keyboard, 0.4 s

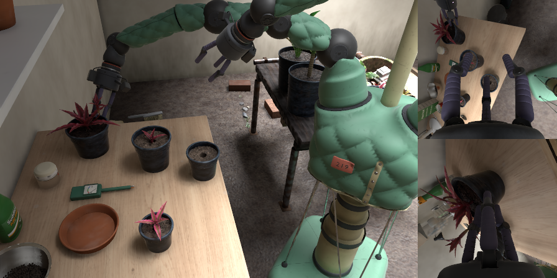R -379 642 966, -29 76 -57, 1 60 80, 28. L -4 446 905, -56 77 32, 61 11 79, 62. Camera 741, -1 61 79, 100 1 0

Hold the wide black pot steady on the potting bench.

R> a6 f4 i4 q3
